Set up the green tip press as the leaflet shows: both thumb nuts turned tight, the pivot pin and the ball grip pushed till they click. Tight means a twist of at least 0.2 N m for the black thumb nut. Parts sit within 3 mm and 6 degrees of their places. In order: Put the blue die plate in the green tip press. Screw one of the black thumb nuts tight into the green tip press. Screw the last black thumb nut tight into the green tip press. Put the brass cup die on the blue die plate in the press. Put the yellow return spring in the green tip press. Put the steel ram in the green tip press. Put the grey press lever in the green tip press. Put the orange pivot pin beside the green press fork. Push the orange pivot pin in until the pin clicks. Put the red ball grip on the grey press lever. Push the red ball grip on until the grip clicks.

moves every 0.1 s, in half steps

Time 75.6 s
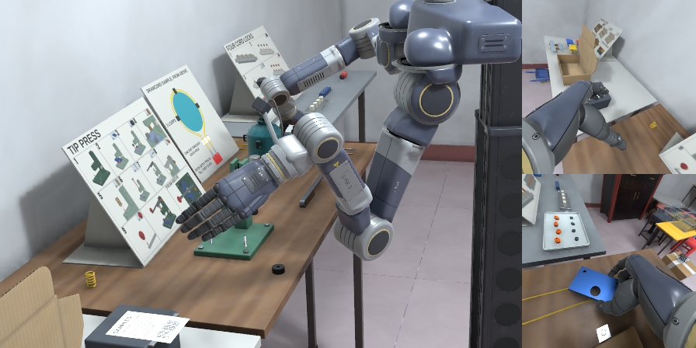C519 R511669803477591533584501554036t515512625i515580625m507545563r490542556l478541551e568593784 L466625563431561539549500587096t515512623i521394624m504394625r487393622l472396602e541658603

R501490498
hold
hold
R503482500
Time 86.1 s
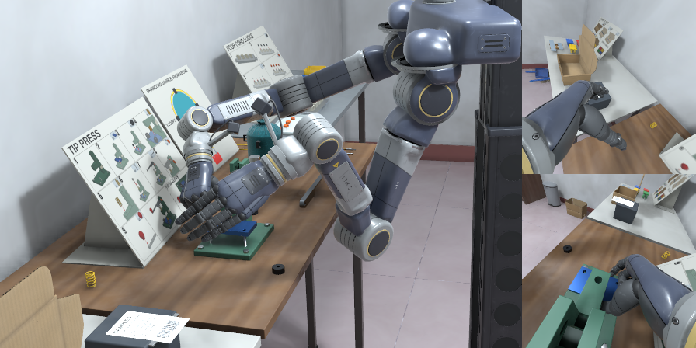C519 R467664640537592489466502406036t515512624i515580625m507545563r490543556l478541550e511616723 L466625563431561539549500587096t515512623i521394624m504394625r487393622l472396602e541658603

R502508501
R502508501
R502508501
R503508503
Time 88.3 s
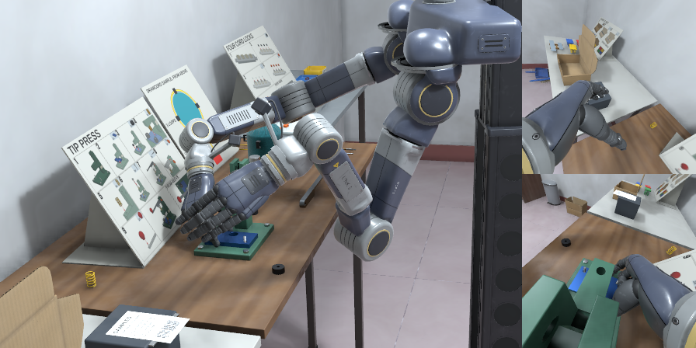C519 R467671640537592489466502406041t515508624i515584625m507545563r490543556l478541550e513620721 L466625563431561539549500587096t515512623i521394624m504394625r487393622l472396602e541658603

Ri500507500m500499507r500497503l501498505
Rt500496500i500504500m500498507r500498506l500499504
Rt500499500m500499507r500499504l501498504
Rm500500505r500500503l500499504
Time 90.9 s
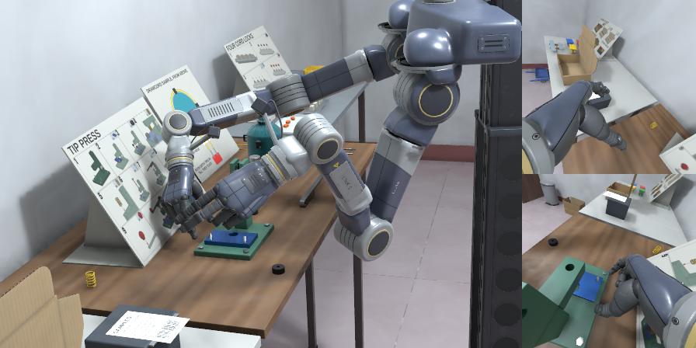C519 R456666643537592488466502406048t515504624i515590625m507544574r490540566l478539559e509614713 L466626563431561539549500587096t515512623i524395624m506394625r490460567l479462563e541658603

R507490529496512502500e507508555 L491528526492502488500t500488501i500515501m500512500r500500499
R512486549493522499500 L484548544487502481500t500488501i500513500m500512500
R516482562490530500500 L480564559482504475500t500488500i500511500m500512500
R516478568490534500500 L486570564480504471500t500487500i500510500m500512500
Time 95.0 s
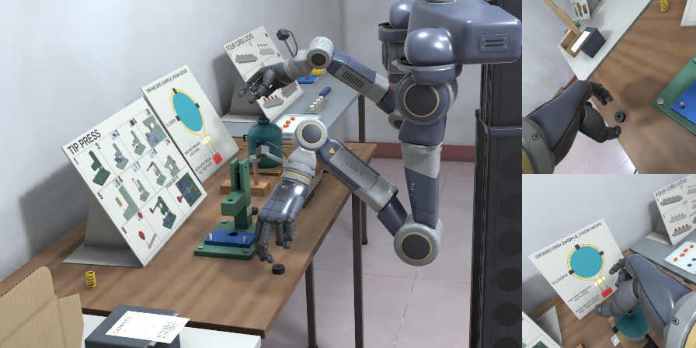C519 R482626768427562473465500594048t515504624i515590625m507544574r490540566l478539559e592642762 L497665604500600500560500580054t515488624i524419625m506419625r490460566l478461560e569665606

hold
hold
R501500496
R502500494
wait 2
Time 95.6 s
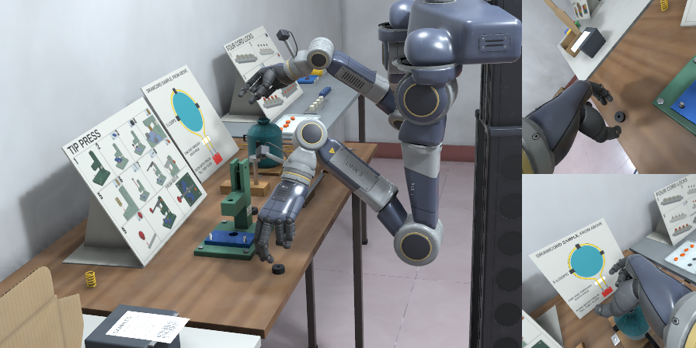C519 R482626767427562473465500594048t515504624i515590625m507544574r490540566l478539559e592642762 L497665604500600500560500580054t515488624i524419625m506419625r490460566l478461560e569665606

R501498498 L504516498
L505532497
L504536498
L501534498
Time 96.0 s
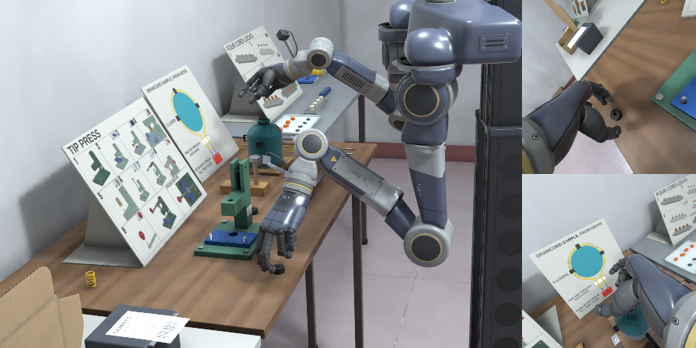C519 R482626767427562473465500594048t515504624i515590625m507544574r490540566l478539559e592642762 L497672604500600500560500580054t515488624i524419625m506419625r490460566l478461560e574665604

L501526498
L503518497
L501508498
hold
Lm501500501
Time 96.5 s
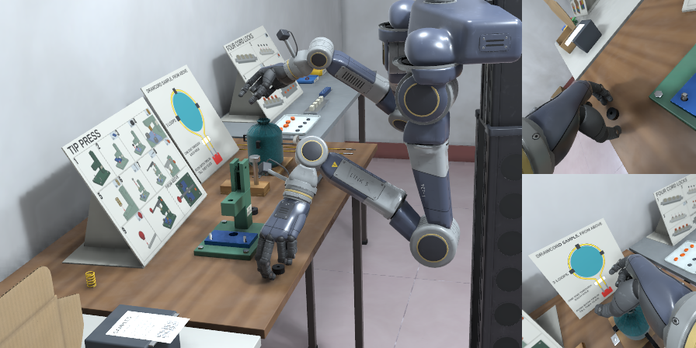C519 R482626767427562473465500594048t515504624i515590625m507544574r490540566l478539559e592642762 L497675604500600500560500580054t515488624i524419625m506419625r490460566l478461560e576665603

Lt500500501
Lt500495501i500504501m501503501
Li500505500m500505500
Lt500495500
Li500506500m500505500
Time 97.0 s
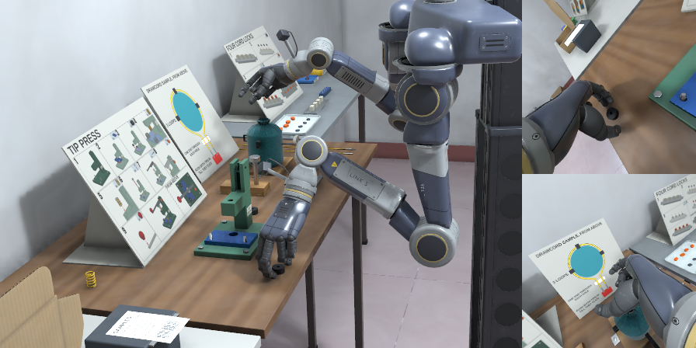C519 R482626768427562473465500594048t515504624i515590625m507544574r490540566l478539559e592642762 L497675604500600500560500580048t515486625i524424625m506423625r490460566l478461560e576665603

Lt500495499i500505500m500505500
Li500505500
Lt500495500i500506500m500505500
Lt500496500m500505500
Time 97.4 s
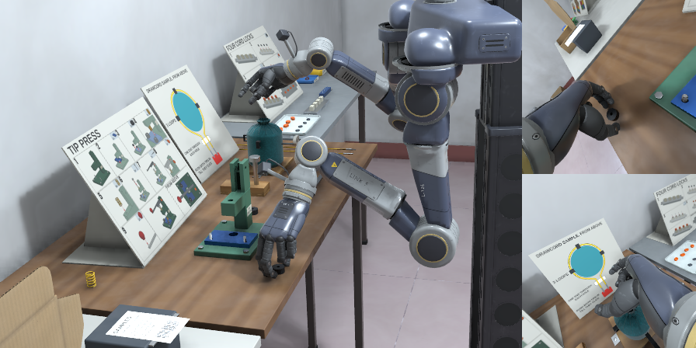C519 R482626767427562473465500594048t515504624i515590625m507544574r490540566l478539559e592642762 L497675603499600500559500580038t515481624i524427626m506429625r490460566l478461560e576665603

Lt500496500i500506500m500505500
Lt500495500i500507499m500505500
Li500507499m500505500
Lt500496500i500507499m500505500
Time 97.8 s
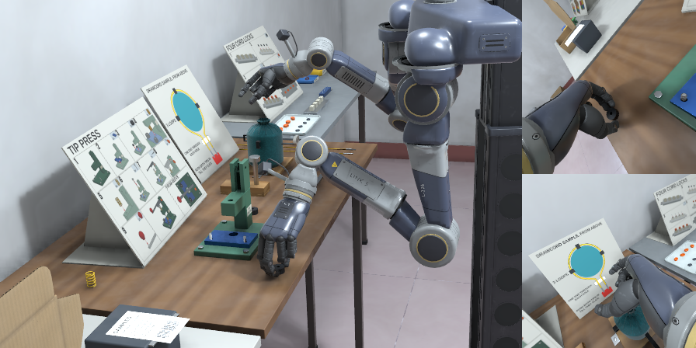C519 R482626768427562473465500594048t515504624i515590625m507544574r490540566l478539559e592642762 L497675604500600500560500580027t515476624i524434625m506435625r490460566l478461560e576665603

Lt500496500i500504500m500505500
Lt500496500i500504500m500505500
Lt500495500i500504500m500505500
Lt500497500i500504500m500502500
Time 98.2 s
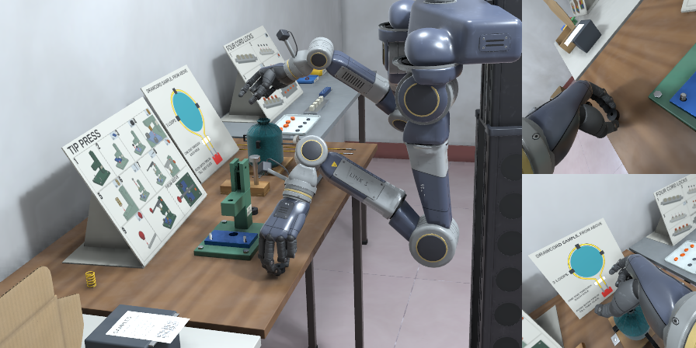C519 R482626768427562473465500594048t515504624i515590625m507544574r490540566l478539559e592642762 L497674604500600501560500580021t515476625i524439625m506440626r490460566l478461560e576665603

Lt500499500i500504501m500499500
L503506497t501494499i499501500m500502499
Lt501486497i499503499m500506498r500500498l501500498
Lt502478494i498506497m499509496r500500497
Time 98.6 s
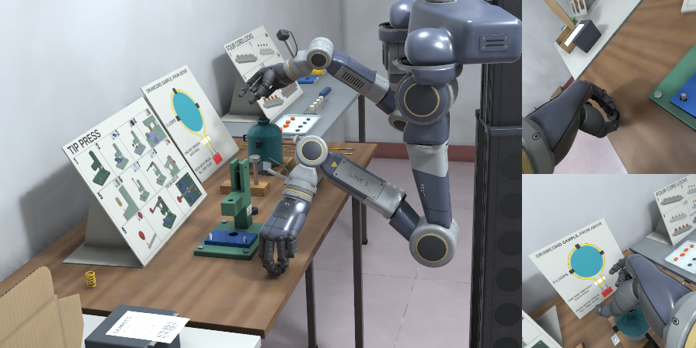C519 R482626768427562473465500594048t515504624i515590625m507544574r490540566l478539559e592642762 L497675604500600500560500580019t515475625i524440626m506441625r490460565l479461559e576665603

Lt502476493i498509496m499509496l501500497
Li498510496m499510495r500500497
Lm500510496r500500497l501500497
hold
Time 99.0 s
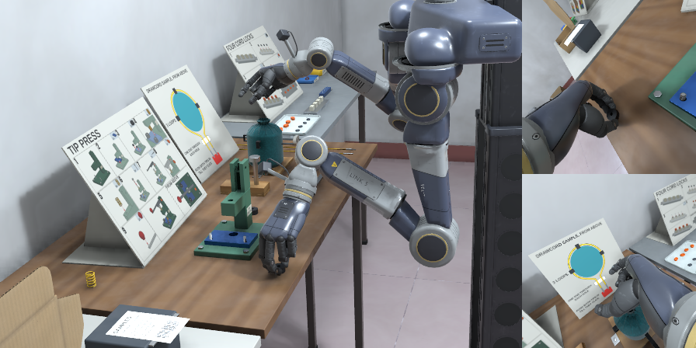C519 R482626768427562473465500594048t515504624i515590625m507544574r490540566l478539559e592642762 L497675604500600501560500580018t515473624i524440625m506441625r490460561l479461555e576665603

Lr500500497l500500498
L503502497l500500498
L501492498
L496478502500502500500r500499498l500499498
L472460515500512500500
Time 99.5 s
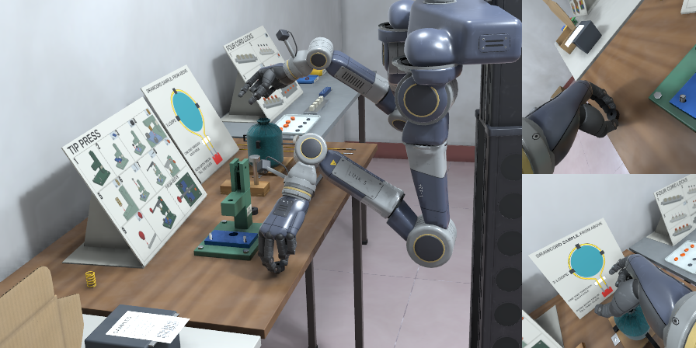C519 R482626767427562473465500594048t515504624i515590625m507544574r490540566l478539559e592642762 L496673604500600501560499580018t514473624i524440625m506441625r490460559l479461553e574665604

L447450529500522500500
L434448536500526500500r500499498l500499499
L431452539500526500500
L439462545502526501500
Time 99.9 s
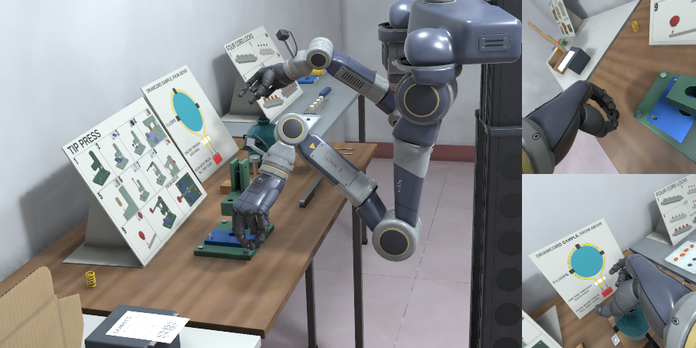C519 R482626768427562473465500594048t515504624i515590625m507544574r490540566l478539559e592642762 L483662612501600500574499568018t514473624i524440625m506441625r490458557l478459552e557663611

L454474553502522501500r499499499l500499499
L481496554499514502500
L503514552
L513520544
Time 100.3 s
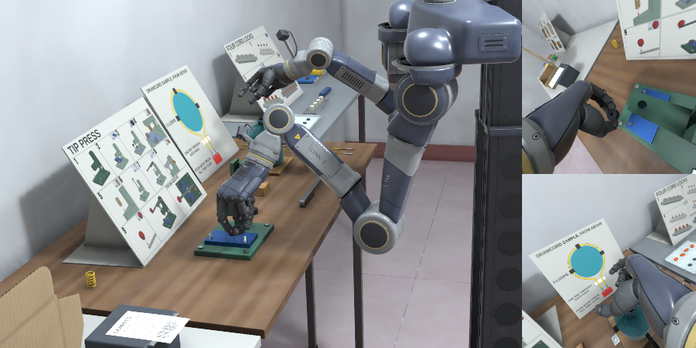C519 R482626767427562473465500594048t515504624i515590625m507544574r490540566l478539559e592642762 L477660624501600500581500559018t514473624i524440625m506441625r490458556l478458551e551661615

L513520534502500501500
L511514525
L507508514
L503504505
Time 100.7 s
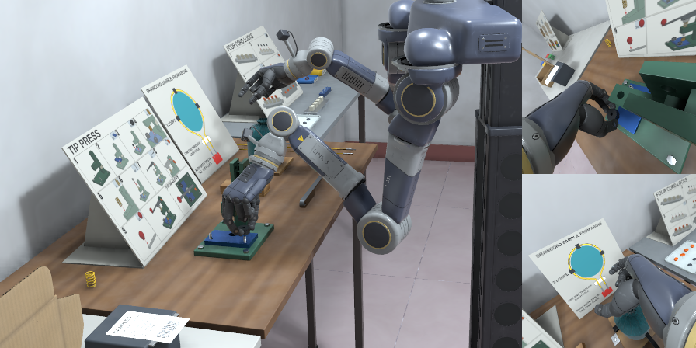C519 R482626767427562473465500594048t515504624i515590625m507544574r490540566l478539559e592642762 L479664630500600500581500559018t514473624i524440625m506441625r490458556l478458551e553662615

hold
hold
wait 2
L502500494
L504504493
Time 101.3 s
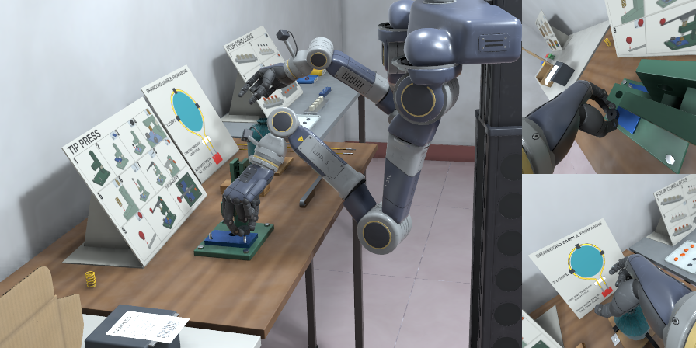C519 R482626768427562473465500594048t515504624i515590625m507544574r490540566l478539559e592642762 L479664630500600500581500559018t514473624i524440625m506441625r490458556l478458551e553662615

L504506493
L502508494
L501508496
L501510498
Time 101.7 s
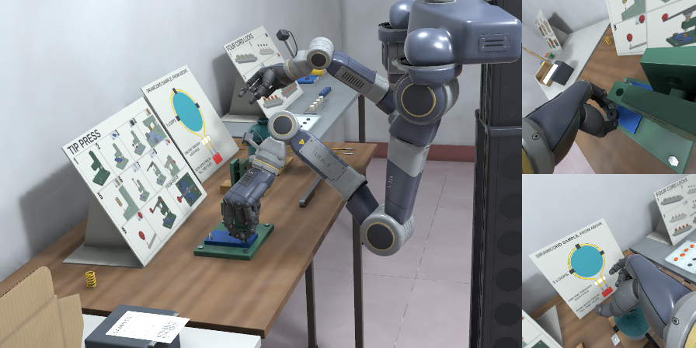C519 R482626767427562473465500594048t515504624i515590625m507544574r490540566l478539559e592642762 L479666629500600500581500559018t514473624i524440625m506441625r490458556l478458551e555662614

L501510498
L501508498
L501506498
L501506498
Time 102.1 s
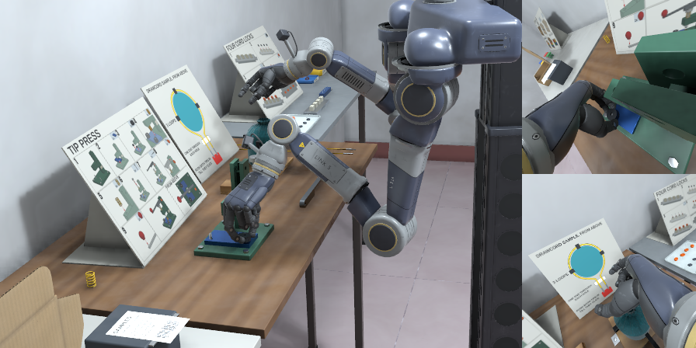C519 R482626767427562473465500594048t515504624i515590625m507544574r490540566l478539559e592642762 L479668629500600500581500559018t514473624i524440625m506441625r490458556l478458551e556663613

hold
L501504498
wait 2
L503502500t501489498i499504499m500506498
L504502501t500501500i500501500m500501500
L512502489t500502500i500499500m500499500
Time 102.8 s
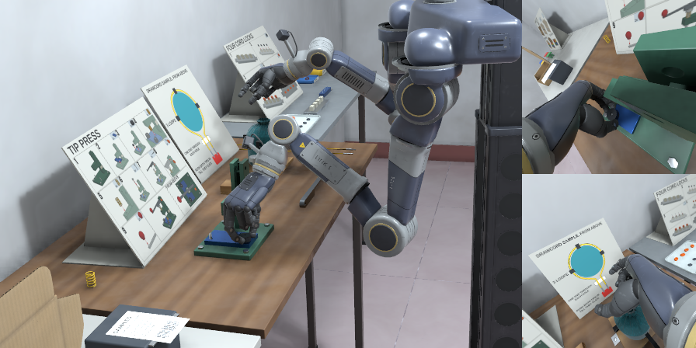C519 R482626767427562473465500594048t515504624i515590625m507544574r490540566l478539559e592642762 L479668629500600500581500559020t515474625i524439625m506440626r490458556l478458551e556663613

L522502479t500503500i500497500m500497500
L536502485t500504500i499497500m500496500
L541500500t500505500i499494499m500490500r500501502l500501501
L518498515t500501500i499495499m500491500r500502506l501503503
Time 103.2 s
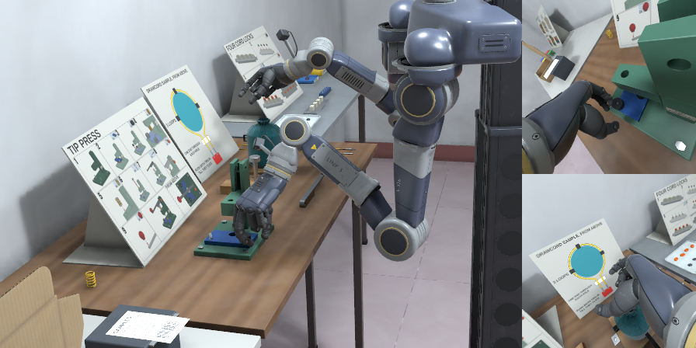C519 R482626767427562473465500594048t515504624i515590625m507544574r490540566l478539559e592642762 L486668627500600500580500559033t514479624i523428626m506434626r490458557l478459551e561664611

L491498526r500501505l500501504
L478498533l501501503
L477498538i501505499r500500502l501500506
L479498537i501508499r500500502
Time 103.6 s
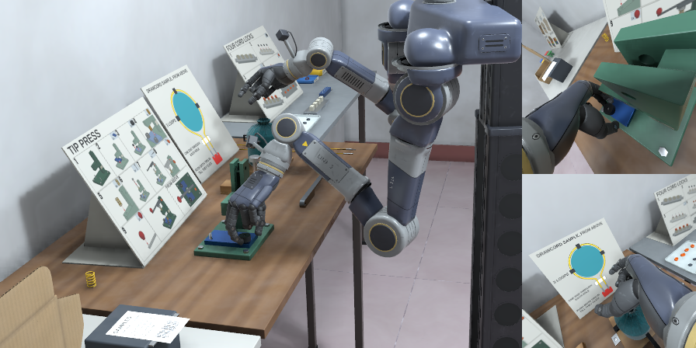C519 R482626767427562473465500594048t515504624i515590625m507544574r490540566l478539559e592642762 L481668633500600500580500560038t515478624i523427625m506423627r490459562l479461557e556663614

L480498533t500499500i501506499m501505499r500500502
L466500500i500502500m500509498r500500502
L453500466i500500501m500508498r500500502
L476498460m500501500r500500502
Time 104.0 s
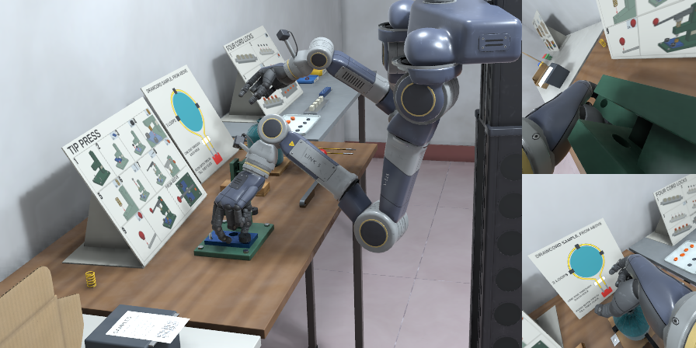C519 R482626768427562473465500594048t515504624i515590625m507544574r490540566l478539559e592642762 L474668633500600500581500559032t514477624i524430625m506431625r490459564l479460559e551661616

L510498472
L525502474t501499500
L528500466m500499500
L523500459t493498500r500501501
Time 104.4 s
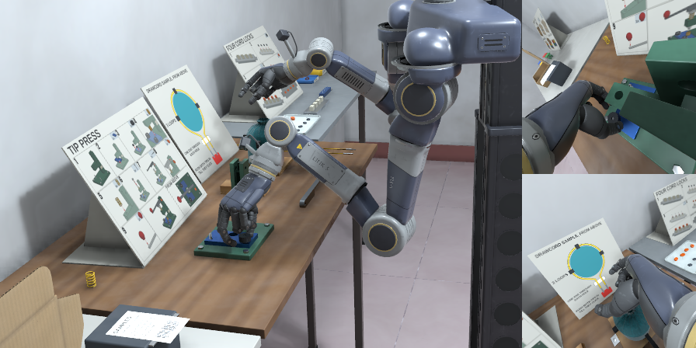C519 R482626768427562473465500594048t515504624i515590625m507544574r490540566l478539559e592642762 L477668628500600501581500559037t522482625i524430626m507430625r490459565l479460559e555663613

L518502463t491494499
L535502492t493491498
L552500528t499496499
L531498538t501500500
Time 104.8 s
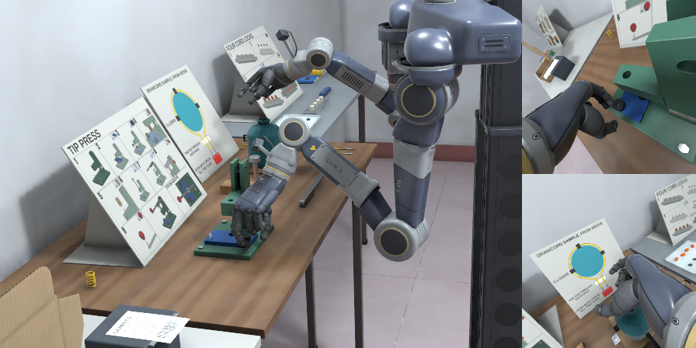C519 R482626767427562473465500594048t515504624i515590625m507544574r490540566l478539559e592642762 L486668627500600500581500559031t513475624i524429626m507430625r490460566l479460559e561664610

L494498532t502502501
L479500532
L477500538i501506499
L479498537t501500500i501509498
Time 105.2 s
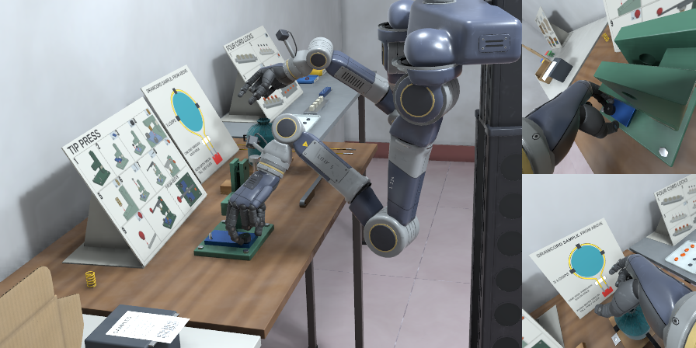C519 R482626767427562473465500594048t515504624i515590625m507544574r490540566l478539559e592642762 L481668633500600500580500560037t514477625i524428626m506424626r490460566l479460559e556663613

L479498535i500507498
L466500500i500501500m500508498
L454500465i500498501m500507499
L476500460m500501500
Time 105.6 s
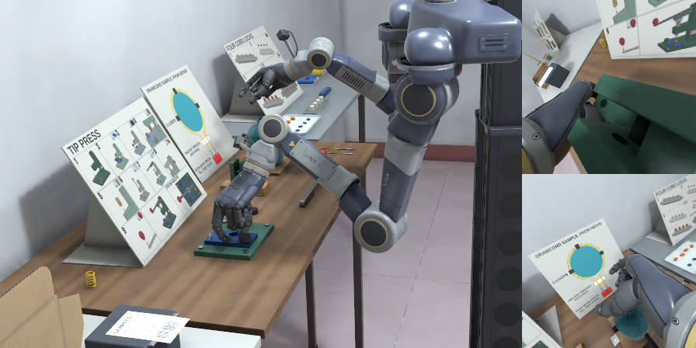C519 R482626768426562473465500594048t515504624i515590625m507544574r490540566l478539559e592642762 L474668632500600500581500559032t514478625i524430625m506431625r490460566l479460559e551661616

L509500471
L525500474
L528500466m500499500
L522500458t493498499
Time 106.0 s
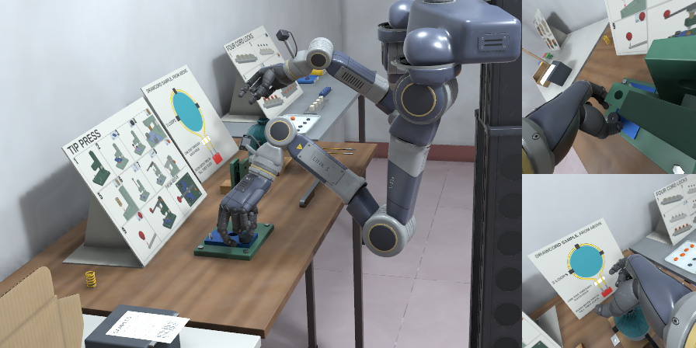C519 R482626768427562473465500594048t515504624i515590625m507544574r490540566l478539559e592642762 L478668627500600500581500559039t520483625i524430626m506430625r490460566l479460559e555663613

L518500463t492494499
L535500492t494491498
L554500526t499496499
L532500537t501500500
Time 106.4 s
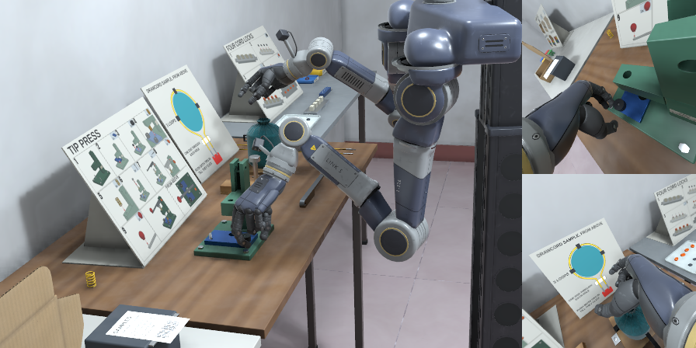C519 R482626767427562473465500594048t515504624i515590625m507544574r490540566l478539559e592642762 L486668627500600500581500559032t513475624i524428626m506430625r490460566l479460559e561664610

L494500532t502501501
L478500533i500503499
L477500538i500507499
L479498537i500509499
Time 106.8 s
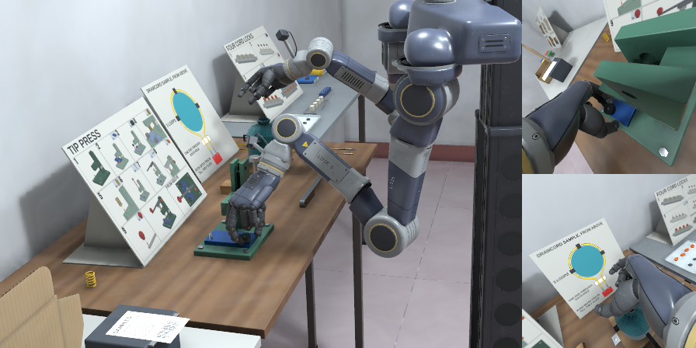C519 R482626767427562473465500594048t515504624i515590625m507544574r490540566l478539559e592642762 L481668633500600500580500560036t515477625i524428626m506424626r490460566l479460559e557663613

L484498538i500507499
L492500525i500501500m500508498
Li500499500m500508498
Li500498501m500506499
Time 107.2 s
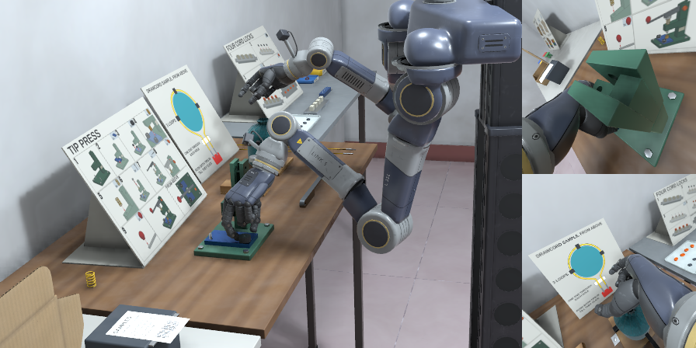C519 R482626767427562473465500594048t515504624i515590625m507544574r490540566l478539559e592642762 L479668637500600501580500560033t515477625i524431625m507428626r490460566l479460559e553662616

Li500498500m500506499
L497500497
L475500477
L458498457m499504499
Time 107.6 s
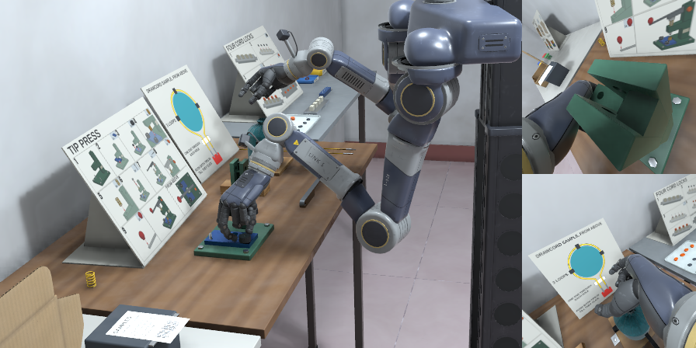C519 R482626768427562473465500594048t515504624i515590625m507544574r490540566l478539559e592642762 L477668636500600500581500559031t515477625i524429625m507433625r490460566l479460559e553662615

L476498460m500499500
L510500472i500501500m500497501
L525502474m500496501
L528500466
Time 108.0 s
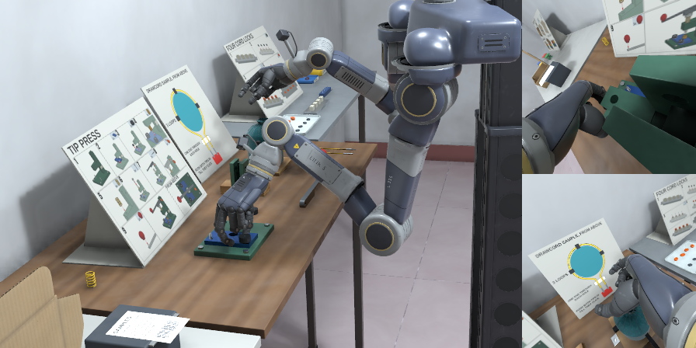C519 R482626768427562473465500594048t515504624i515590625m507544574r490540566l478539559e592642762 L476668629500600501581500559035t522479625i524430625m506430626r490460566l479460559e554662614

L522500458t493499499
L519502461t491495499
L535500492t493491498
L551500526t498496499
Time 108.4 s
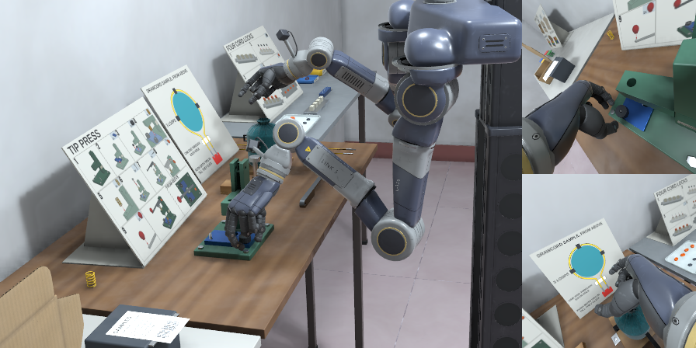C519 R482626767427562473465500594048t515504624i515590625m507544574r490540566l478539559e592642762 L483668625500600501581500559032t513476624i524430625m506430626r490460566l479460559e559664611

L530500536t501499500
L497500532t502501501
L479498532
L477500538t501501500i501506499
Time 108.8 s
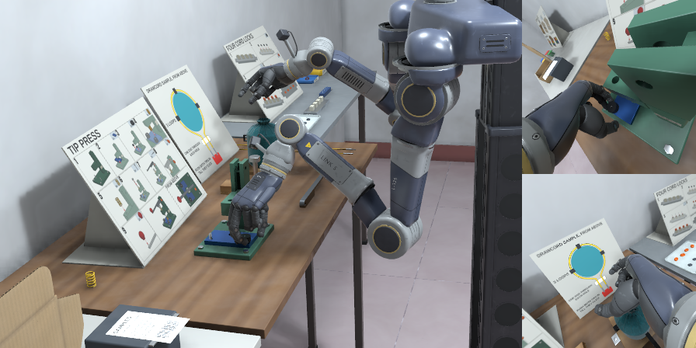C519 R482626767427562473465500594048t515504624i515590625m507544574r490540566l478539559e592642762 L483668630500600500580500560036t514477625i523423626m506430626r490460566l479460559e558663612

L481500539i501509499
L479498535i500507499m501504499
L463500501i500501500m501509498
L452498470i500498500m501512496
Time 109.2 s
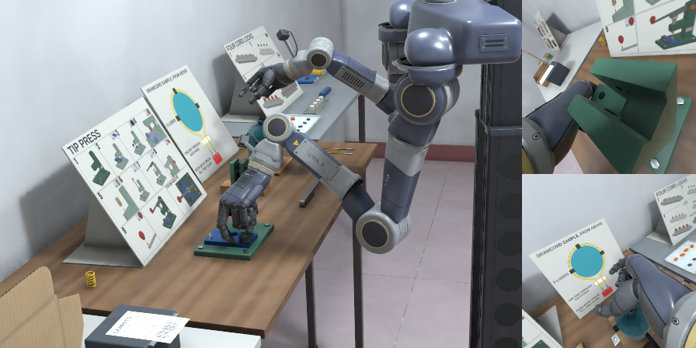C519 R482626767427562473465500594048t515504624i515590625m507544574r490540566l478539559e592642762 L476668634500600500580500559033t515477624i524432625m506428626r490460566l479460559e552662615

L477498465m501510497
L510500472m500501500
L524502471t501499500m500498501
L527500465m500497501
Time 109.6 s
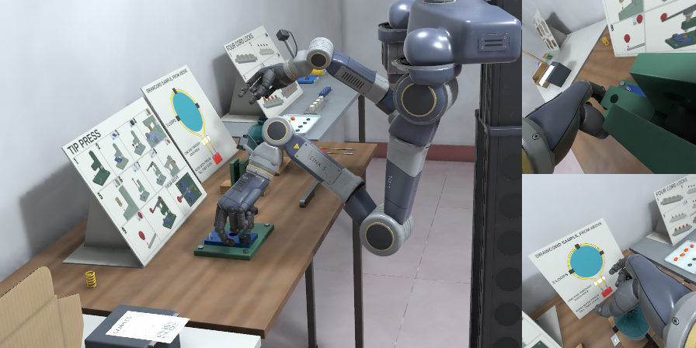C519 R482626768427562473465500594048t515504624i515590625m507544574r490540566l478539559e592642762 L477668629500600501581500559036t521481625i524430625m506431625r490460566l479460559e554662614

L520500460t494497500
L518500463t492493499
L535500492t494490499
L552500528t499496499
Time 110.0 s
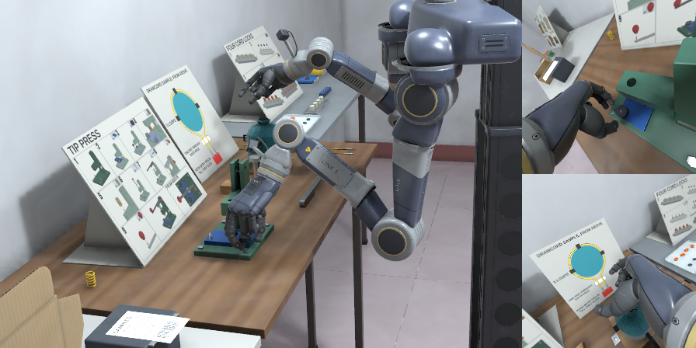C519 R482626767427562473465500594048t515504624i515590625m507544574r490540566l478539559e592642762 L483668625500600501581500559031t513475624i524430625m506430625r490460566l479460559e559664611

L531498538t501500500
L494498532
L479500532i500504500
L477500538t501501500
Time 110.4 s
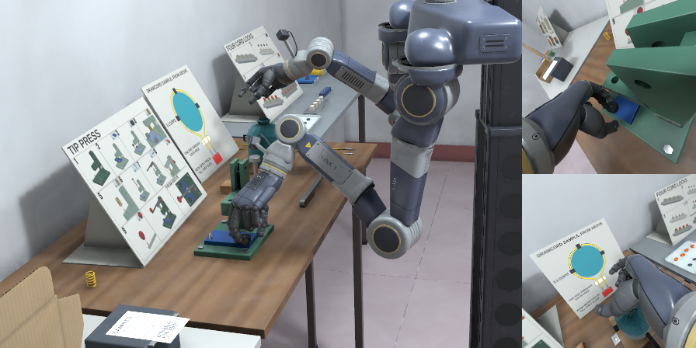C519 R482626767427562473465500594048t515504624i515590625m507544574r490540566l478539559e592642762 L482668631500600500580500560035t514476624i524424626m506428625r490460566l479460559e558663612

L479500537i500510499
L479500535
L464500499i500501500m500508499
L453498463i500498500m500507498
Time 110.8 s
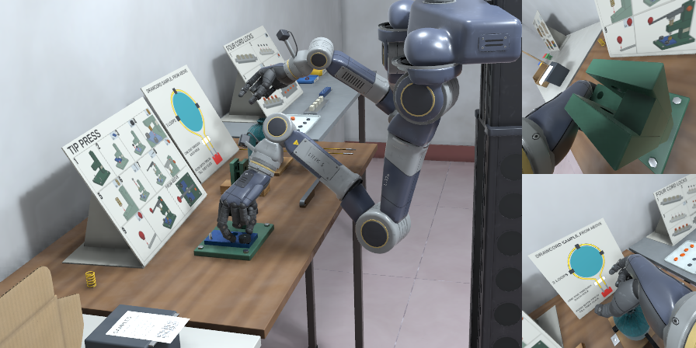C519 R482626768427562473465500594048t515504624i515590625m507544574r490540566l478539559e592642762 L476668634500600500581500559031t515477624i524432625m506430625r490460566l479460559e552662615

L476498460m500501499
L510500472m500499500
L525502474
L528500466
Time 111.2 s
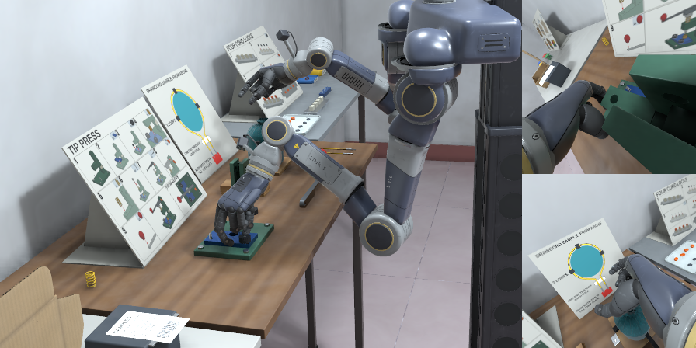C519 R482626768427562473465500594048t515504624i515590625m507544574r490540566l478539559e592642762 L477668629500600501581500559035t522480624i524430625m506430625r490460566l479460559e554662613

L522502458t493498500
L518502463t491494500
L535500492t493491499
L552500528t499496499
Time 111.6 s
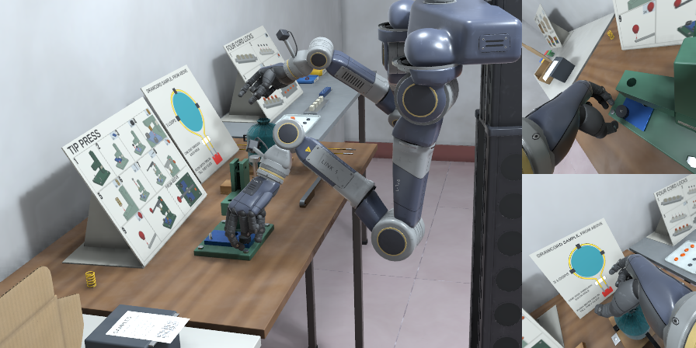C519 R482626767427562473465500594048t515504624i515590625m507544574r490540566l478539559e592642762 L483668625500600501581500559032t512476624i524430625m506429625r490460566l479460559e559664611

L531498538t502500500
L494498532
L479500532
L477500538i501507499
